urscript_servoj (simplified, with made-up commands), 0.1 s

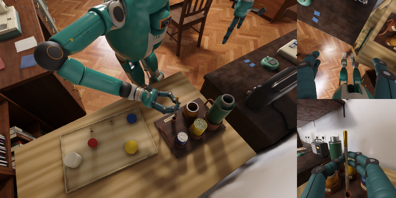R joints 39 100 -73 127 -73 -54 -119, 472 -352 191, 96 29 1, 29 -96 0, 2, tips 0 -10 144, 12 9 146, -12 9 146. L joints 110 48 -68 89 -78 100 -23, 490 81 292, 0 -1 -100, 0 -100 1, 126, tips 0 75 145, 12 -74 147, -12 -74 147. Torso joints 459. Base. Camera 588 -661 742, -35 41 -84, 79 61 -3
right: servoj([0.6815, 1.7453, -1.2775, 2.2131, -1.2765, -0.9463, -2.0709])
right: rq_move(251)
right: set_thumb([0.000, -0.010, 0.144])
right: set_index([0.012, 0.009, 0.146])
right: set_middle([-0.012, 0.009, 0.146])
left: servoj([1.9118, 0.8394, -1.1818, 1.5535, -1.3534, 1.7420, -0.4049])
left: rq_move(0)
left: set_thumb([0.000, 0.075, 0.145])
left: set_index([0.012, -0.074, 0.147])
left: set_middle([-0.012, -0.074, 0.147])
set_torso([0.459])
set_base([0.000, 0.000, 0.0000])

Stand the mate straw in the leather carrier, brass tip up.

right: servoj([0.6805, 1.7413, -1.2779, 2.2084, -1.2793, -0.9467, -2.0696])
right: rq_move(255)
right: set_thumb([0.000, 0.000, 0.140])
right: set_index([0.012, 0.000, 0.143])
right: set_middle([-0.012, 0.001, 0.143])
